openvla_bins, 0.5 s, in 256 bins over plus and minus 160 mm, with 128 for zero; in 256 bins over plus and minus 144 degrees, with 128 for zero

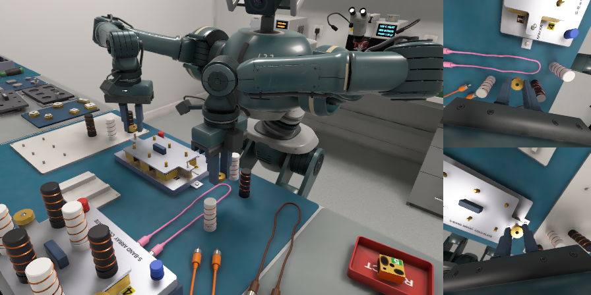R -233 -56 803, -3 87 49, -100 -3 0, 23. L -5 57 630, -2 87 49, 68 -35 65, 23. Base. Camera 430, 3 -87 -49

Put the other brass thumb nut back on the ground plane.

128 128 128 128 128 128 1 76 94 172 128 130 129 0 128 128 128
